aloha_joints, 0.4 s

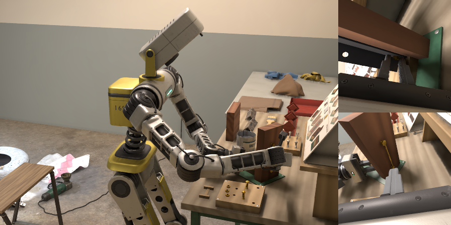R joints 57 35 -54 69 116 -68 108, 547 -90 963, 5 88 -47, 100 -5 0, 0. L joints 25 13 -70 98 -48 -82 4, 485 39 874, 96 18 -22, -18 -22 -96, 19. Torso joints 426. Base. Camera 477 -1584 1667, -21 92 -33, 97 22 0
[0.436, 0.229, -1.226, 1.716, -0.843, -1.435, 0.074, 0.17, 0.993, 0.605, -0.935, 1.212, 2.032, -1.183, 1.883, 0.00, 0.426, 0.000, 0.000, 0.000]

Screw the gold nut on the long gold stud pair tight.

[0.414, 0.243, -0.845, 1.937, -0.090, -1.424, -0.009, 0.24, 0.995, 0.605, -0.935, 1.212, 2.032, -1.184, 1.884, 0.00, 0.425, 0.000, 0.000, 0.000]
